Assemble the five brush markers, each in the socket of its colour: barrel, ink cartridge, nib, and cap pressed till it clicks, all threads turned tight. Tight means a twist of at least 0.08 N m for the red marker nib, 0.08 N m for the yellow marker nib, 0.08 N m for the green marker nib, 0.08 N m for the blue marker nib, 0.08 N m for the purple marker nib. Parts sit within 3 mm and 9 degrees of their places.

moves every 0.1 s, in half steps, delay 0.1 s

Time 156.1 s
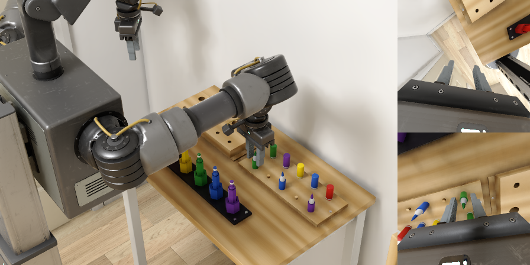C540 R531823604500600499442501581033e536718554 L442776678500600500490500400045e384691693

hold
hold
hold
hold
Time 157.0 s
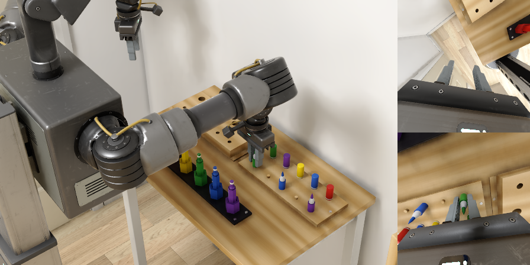C540 R531823604500600500442501581018e536718554 L441776678500600500490500400045e384691693

R481394493500456500500
R467392489500428500500
R459410487500404500500
R456438485499394502500
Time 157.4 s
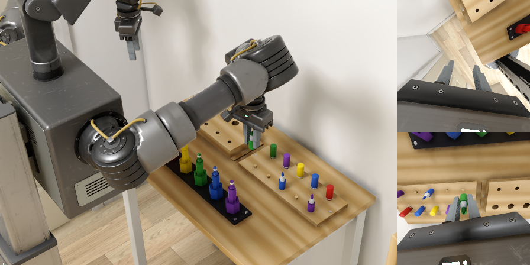C540 R527803603501600500421500561018e534701550 L441776678500600500490500400045e384691693

R454468484499390502500e478450501
R453490485499388502500e479462508
R453500485500388500500
R453500485500388500500e492492505
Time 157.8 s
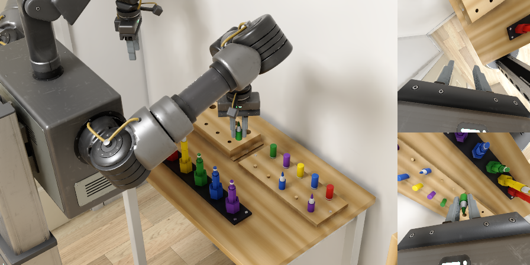C540 R518795599500600500401500488018e530689550 L441776678500600500490500400045e384691693

R454500484500386500500e495496504
R454500484500388500500e489490507
R454500484500388500500e481482512
R453500485500390500500e478478513
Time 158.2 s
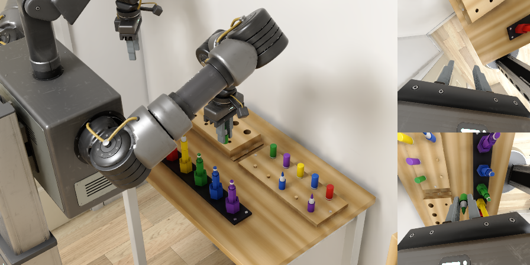C540 R508795596500600500440500420018e528687551 L441776678500600500490500400045e384691693

R453500485500390500500
R453500485499390502500
R456500485499390502500
R459500487500396500500
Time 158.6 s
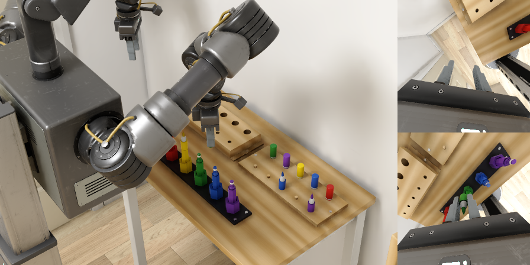C540 R498795593500600500515500401018e523683554 L441776678501600500490500400045e384691693

R470506488500422500500e480492518
R479514492500450500500
R490516496500476500500
R497512498
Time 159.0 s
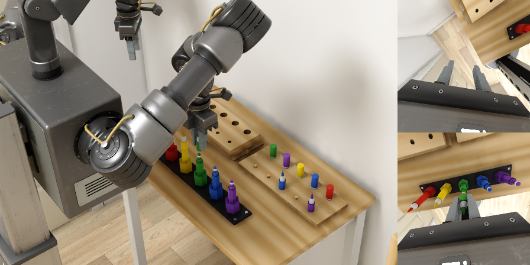C540 R492796591500600500566500425018e520682557 L441776678501600500490500400045e384691693

R500506500
hold
hold
hold
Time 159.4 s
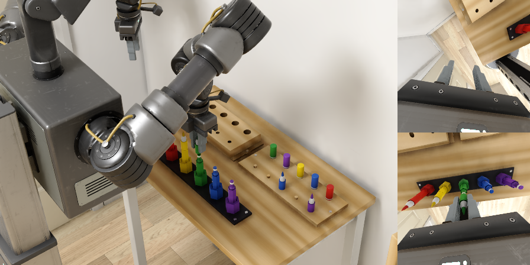C540 R491798591500600500568500427018e520683558 L441776678500600500490500400045e384691693

hold
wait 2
R500502500
R502506501
R503516499
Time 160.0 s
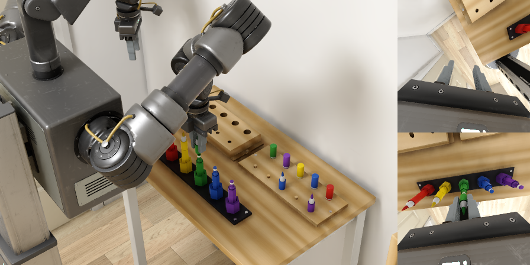C540 R491798591500600500568500427018e520683558 L441776678501600500490500400045e384691693

R501524498
R500528500
R500526500
R500520500
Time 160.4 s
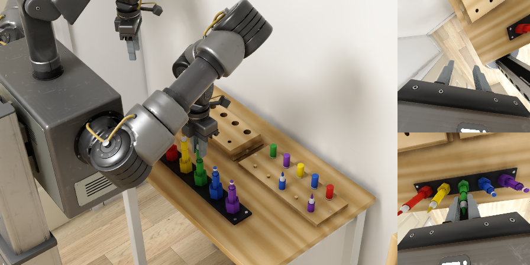C540 R492803591500600500568500427018e521687560 L441776678500600500490500400045e384691693

R500512500500504500500
R500504500500524500500
R498504499500550500500
R501504498500584500500e505508499
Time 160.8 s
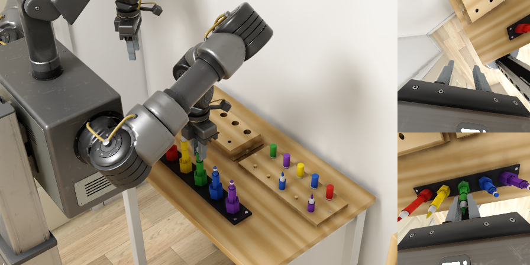C540 R492805591500600500560500420018e521690561 L441776678501600500490500400045e384691693

R500504500500610500500
R500504500500622500500
R500502500500626500500
R500502500502624501500e510514495
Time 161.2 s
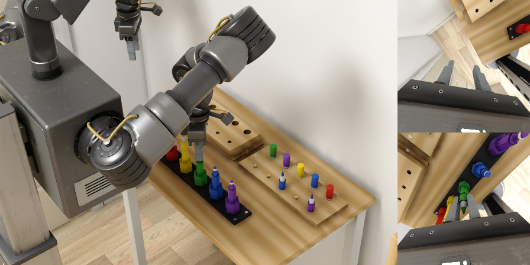C540 R492805591501600500489500401018e523691561 L441776678501600500490500400045e384691693

R500502500502626501500
R500502500500624500500
R500502500500628500500e509514496
R500502500502626501500
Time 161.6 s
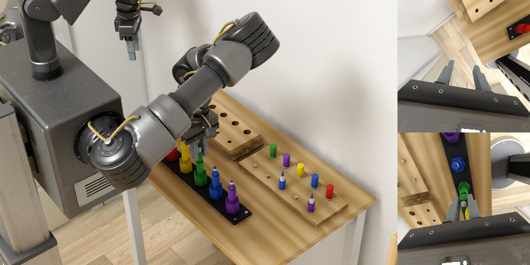C540 R492805591500600499416500445018e525694560 L441776678501600500490500400045e384691693

R500502500502626501500
R502502501500624500500e509514496
R502502501500626500500
R502502501500626500500e509514496
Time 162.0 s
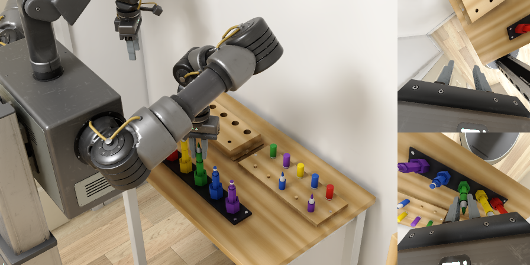C540 R492805591500600500405500530018e527697559 L441776678501600500490500400045e384691693

R502502501500626500500
R502502501500626500500e507512497
R502502501500624500500
R502502501500626500500
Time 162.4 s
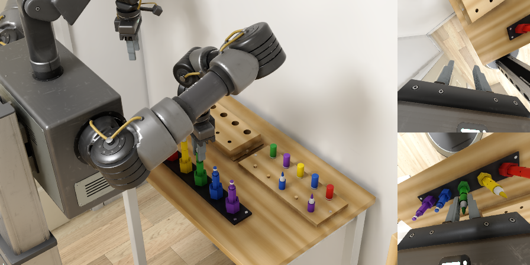C540 R491805591500600500462500593018e529700558 L441776678500600500490500400045e384691693

R502502501500626500500e507512497
R502502501500626500500
R502502501501626498500
R502502501500624500500e507514497
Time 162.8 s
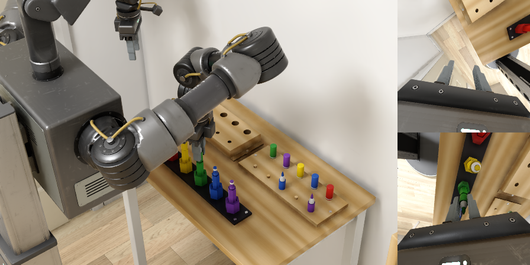C540 R491805591500600500548500588018e530702557 L441776678501600500490500400045e384691693

R502502501500624500500
R503502499500624500500
R501502498500622500500e503512499
R500502500500600500500
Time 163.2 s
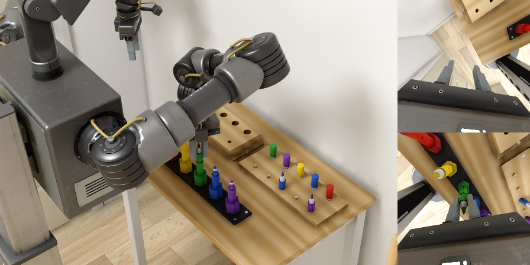C540 R492806591500600500598500520018e531705556 L441776678501600500490500400045e384691693

R500502500500574500500
R500502500500540500500
R500502500500516500500
hold
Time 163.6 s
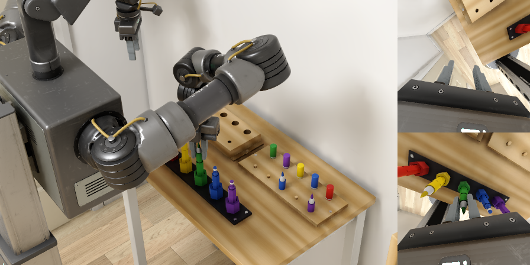C540 R492806591500600500597500475018e532706556 L441776678501600500490500400045e384691693

hold
R500502500500500500510
hold
hold
hold
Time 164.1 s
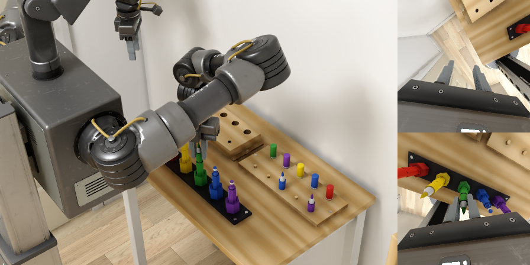C540 R492806591500600500597500474025e532706556 L441776678501600500490500400045e384691693

R500500500500494500500
R500498500500474500500
R501498498500450500500
R501500498500416500500e497488501
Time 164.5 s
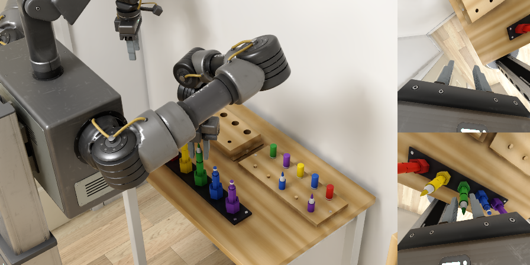C540 R492806591500600500599500486028e532707556 L441776678500600500490500400045e384691693

R500500500500392500500
R500498500500378500500
R500498500500376500500e493486503
R500500500500378500500
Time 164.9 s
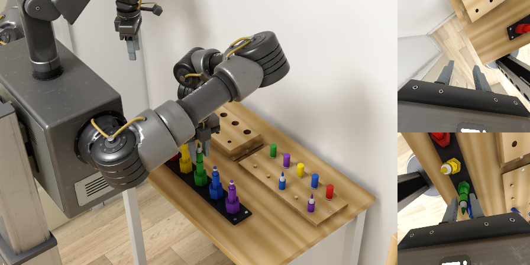C540 R492806591500600500581500558028e531704557 L441776678501600500490500400045e384691693

R500500500500378500500
R500500500500376500500e493486503
R500498500501374498500
R500500500502376501500
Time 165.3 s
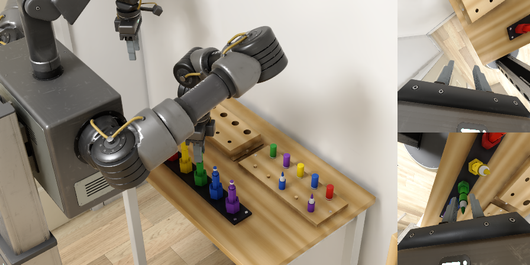C540 R492806591500600500507500600028e530702557 L441776678500600500490500400045e384691693

R500498500500376500500e491484504
R501500498500376500500
R500500500500378500500
R500498500500378500500e495486501
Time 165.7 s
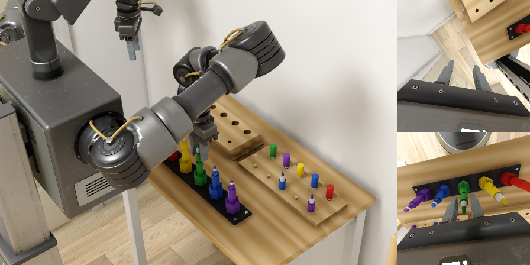C540 R492806591500600500428500569028e528699558 L441776678500600500490500400045e384691693

R500498500500376500500
R499500497500376500500e491484504
R498500499502376501500
R500498500500376500500
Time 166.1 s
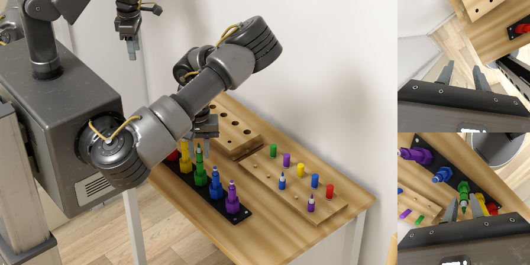C540 R492805591500600500401500488028e526696559 L441776678500600500490500400045e384691693

R500498500500376500500e491484504
R500500500500376500500
R500500500500380500500
R500500500500402500500e491488504
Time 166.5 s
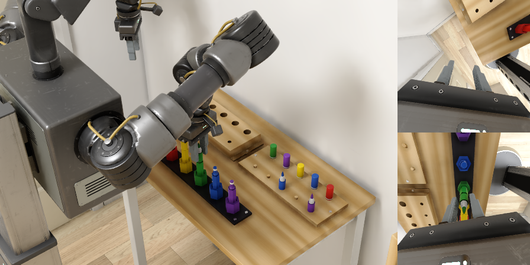C540 R492805591500600500446500416028e525694560 L441776678501600500490500400045e384691693

R500500500500428500483
R501500498500460500500
hold
hold
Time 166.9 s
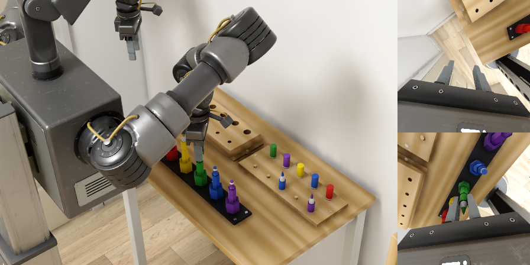C540 R492805591500600500487500401019e523692560 L441776678500600500490500400045e384691693

R500500500500504500500
R498500499500524500500
R498500499500550500500
R500500500500584500500
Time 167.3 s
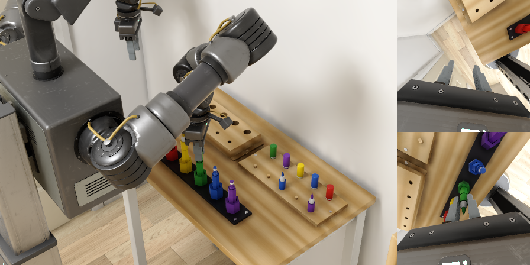C540 R492805591500600500476500403018e523692560 L441776678500600500490500400045e384691693

R500500500500610500500e509510496
R500500500500620500500
R500500500500622500500e507508497
R500500500502624501500
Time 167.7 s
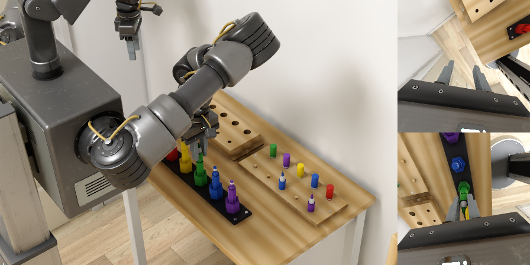C540 R492805591500600500416500446018e525694560 L441776678501600500490500400045e384691693

R500500500500624500500
R500500500500626500500e509512496
R500500500500622500500
R500500500500622500500
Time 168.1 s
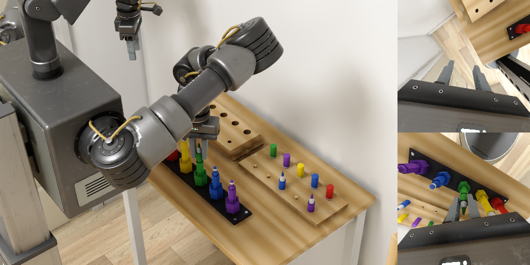C540 R492805591500600500405500531018e527697559 L441776678501600500490500400045e384691693

R500500500500624500500e507512497
R502500501500624500500
R502500501500624500500
R502500501501622498500e507512497
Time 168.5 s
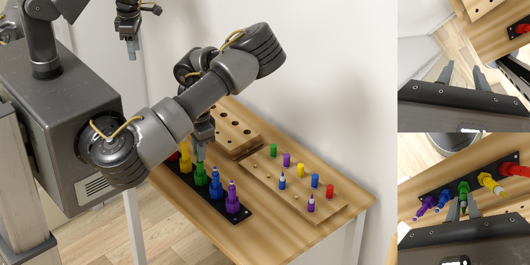C540 R492805591499600499463500593018e529700558 L441776678501600500490500400045e384691693

R502502501501624498500
R500502500501624498500e505512499
R500500500500624500500
R502500501500624500500e503512499
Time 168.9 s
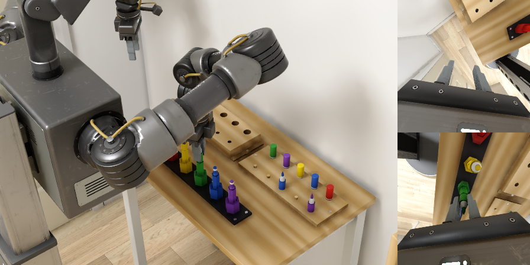C540 R492806591500600500548500588018e530703557 L441776678501600500490500400045e384691693

R502500501500624500500
R500500500500626500500e504510498
R500500500500620500500
R500500500500600500500
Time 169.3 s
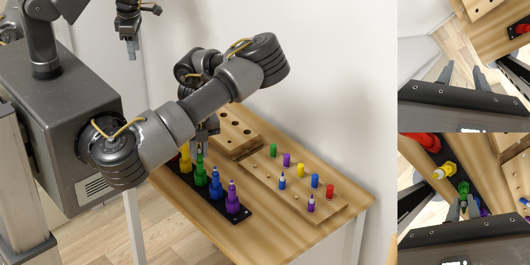C540 R492806591500600500598500519018e531705556 L441776678500600500490500400045e384691693

R500502500500574500510
R500500500501540498500
R500500500
R500500500500502500500
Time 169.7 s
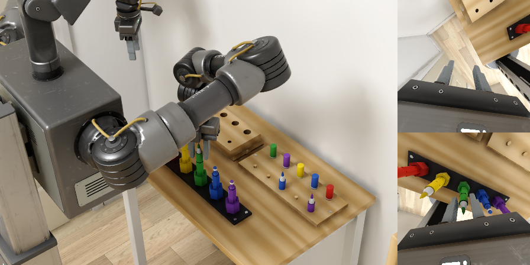C540 R492806591500600500597500475028e532707556 L441776678500600500490500400045e384691693

hold
hold
hold
R499500497500476500500e496494502
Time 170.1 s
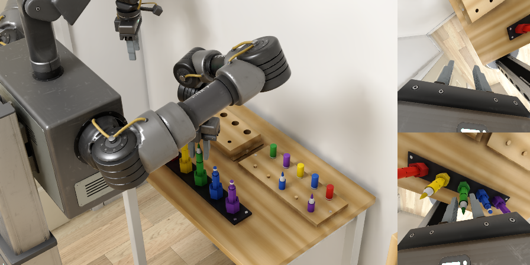C540 R492806591500600500597500475028e532707556 L441776678500600500490500400045e384691693

R499500497500446500500
R500498500500414500500
R500500500500392500500e497486501
R500500500500378500500
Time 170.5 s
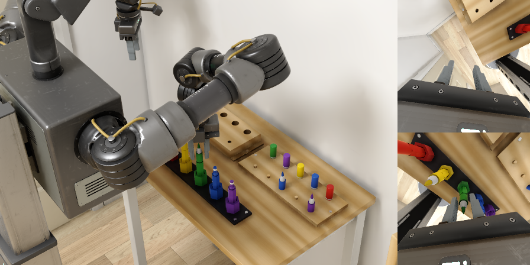C540 R492806591500600500598500518028e532706556 L441776678500600500490500400045e384691693

R500500500500376500500
R500500500500376500500e493484503
R500500500500374500500
R500498500500376500500
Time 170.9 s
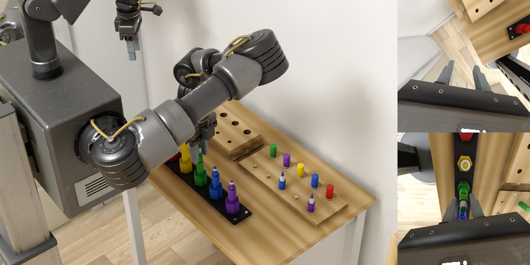C540 R492806591500600500549500587028e530703557 L441776678500600500490500400045e384691693

R500500500500376500500e493486503
R500500500502376501500
R500500500502376501500
R500500500500378500500e493484503
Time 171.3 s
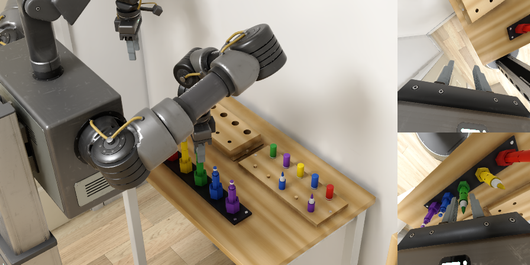C540 R492806591500600500463500593028e529701558 L441776678500600500490500400045e384691693

R501500498501378498500
R500498500501376498500
R500498500500378500500e491486504
R500500500500376500500
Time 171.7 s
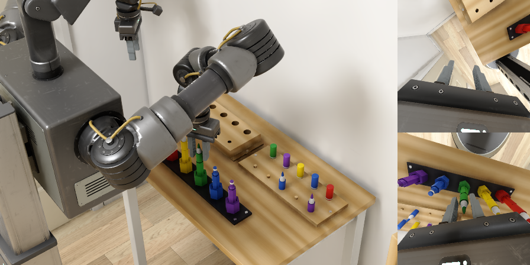C540 R492806591500600500405500532028e528698558 L441776678501600500490500400045e384691693

R498500499500374500500
R498500499500376500500e490486505
R500500500500378500500
R500500500500378500500
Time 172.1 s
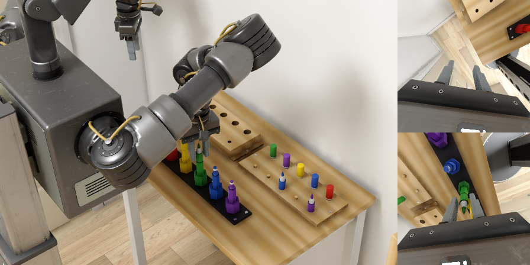C540 R492806591500600500415500447028e526695559 L441776678500600500490500400045e384691693

R500500500500382500500e491486504
R501500498500400500500
R500498500500426500483
R498500499500458500500
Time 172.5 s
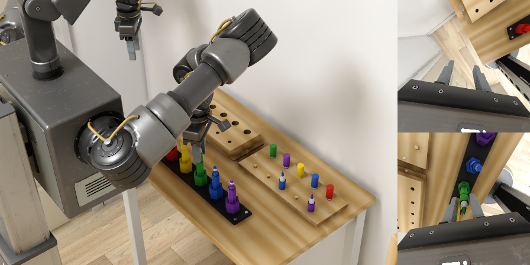C540 R492806591500600500475500403028e524693560 L441776678500600500490500400045e384691693

hold
hold
R500500500500504500500
R500500500500524500500
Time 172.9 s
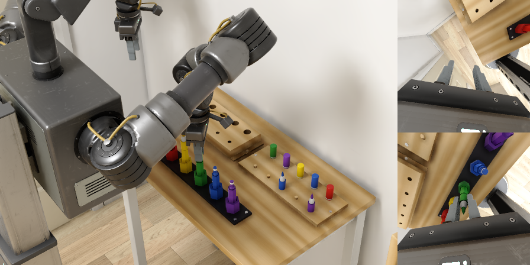C540 R492806591500600500487500401018e523692560 L441776678500600500490500400045e384691693

R500500500499552502500
R500500500499584502500e507506497
R500502500500608500500
R500502500500620500500
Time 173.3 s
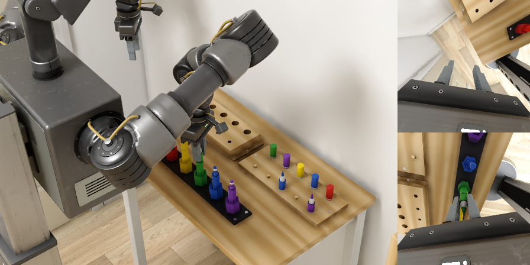C540 R492806591500600500446500416018e524693560 L441776678500600500490500400045e384691693

R500502500500622500500e510514495
R500502500502622501500
R500502500502624501500
R500502500500624500500e509512496
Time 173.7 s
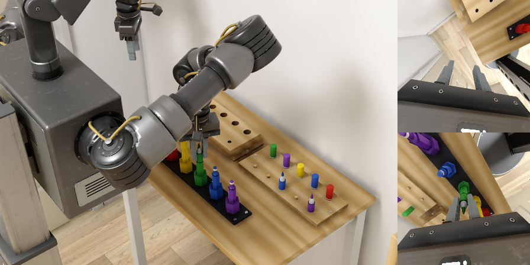C540 R492806591500600500401500487018e526696559 L441776678500600500490500400045e384691693

R500502500500624500500
R500502500500622500500
R500502500500624500500e509514496
R502502501500624500500
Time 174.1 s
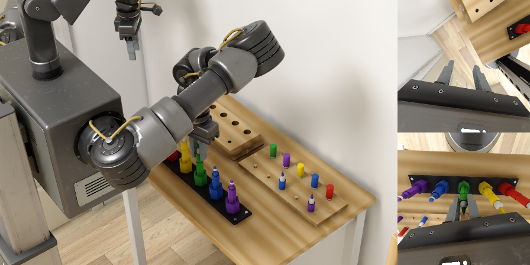C540 R492806591500600500426500568018e528699558 L441776678501600500490500400045e384691693

R502502501500626500500e507512497
R502502501500624500500
R502502501500624500500
R502502501500624500500e507512497
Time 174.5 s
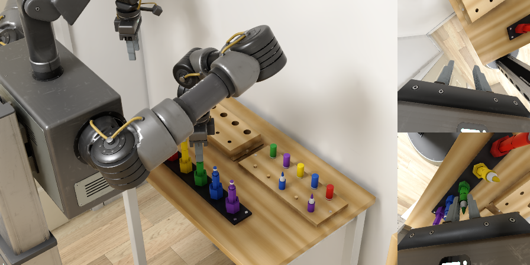C540 R491806591500600499506501600018e529701558 L441776678501600500490500400045e384691693

R502502501500626500500
R502502501501624498500
R502502501501624498500e507514497
R503502499500624500500
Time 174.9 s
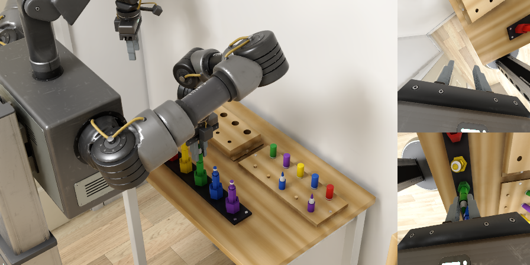C540 R491806591500600499581500559018e531704557 L441776678501600500490500400045e384691693

R503502499500620500500
R500502500501600498500e505510499
R500502500501572498510
R500502500500540500500
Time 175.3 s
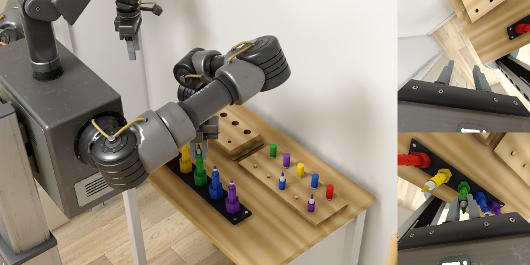C540 R491806591500600500599500486018e532707556 L441776678501600500490500400045e384691693

R502502501500516500500
hold
hold
hold
R498498499500474500500
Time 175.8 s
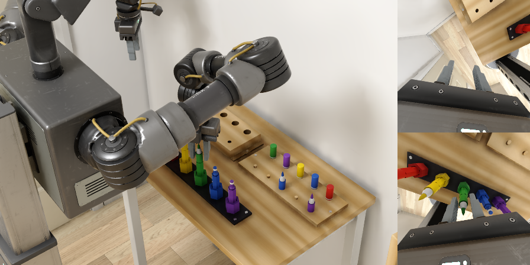C540 R492806591500600500597500474028e532708556 L441776678500600500490500400045e384691693

R498500499500446500500e496490502
R501500498500414500500
R501500498500392500500
R500500500500378500500e493486503
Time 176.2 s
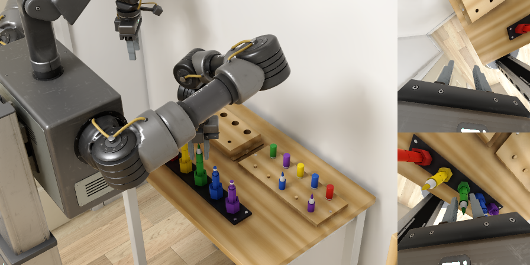C540 R492806591500600500600500508028e532706557 L441776678500600500490500400045e384691693

R500500500500376500500
R500498500500374500500
R500498500500376500500e493484503
R500500500500376500500
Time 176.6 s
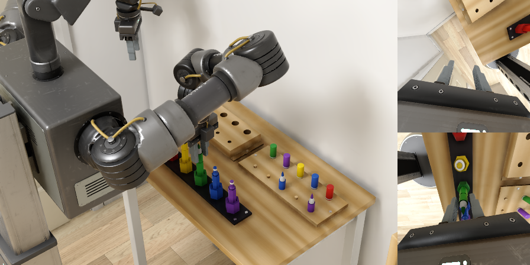C540 R492806591500600500558500581028e531704557 L441776678500600500490500400045e384691693

R500500500500378500500
R500500500502376501500e495488501
R500500500502376501500
R500500500501378498500
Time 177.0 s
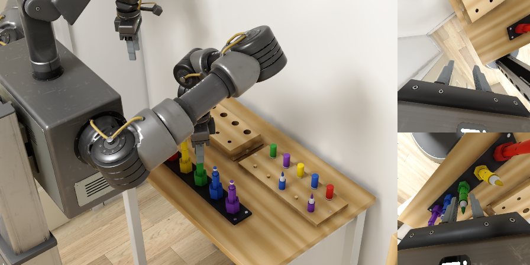C540 R492806591500600500474500597028e529701558 L441776678500600500490500400045e384691693

R500500500501378498500e490484505
R500500500500376500500
R500500500500374500500
R500498500500376500500e490486505
